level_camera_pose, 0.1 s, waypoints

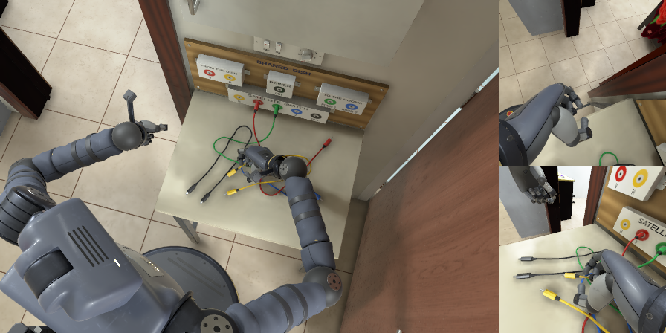R -21 1330 427, -42 89 -19, -41 1 91, 10, tips 17 29 106, 17 65 108, 6 44 74, -10 41 66, -21 39 60. L -265 1268 543, 63 70 33, 77 -57 -27, 11, tips 17 -29 107, 17 -65 108, 7 -43 74, -10 -40 66, -21 -39 59. Base. Camera 1368, 0 95 31, 100 0 0
R495833357458589481459501591010t500500500i500500500m500500500r500500500l500500500 L434817386563570533577443473011t500500500i500500500m500500500r500500500l500500500 B500500500

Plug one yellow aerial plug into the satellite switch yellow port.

R489839358466592481451500587011i500501500r500500499l501500499 L434817386564569533576442472011t501501500l501500499
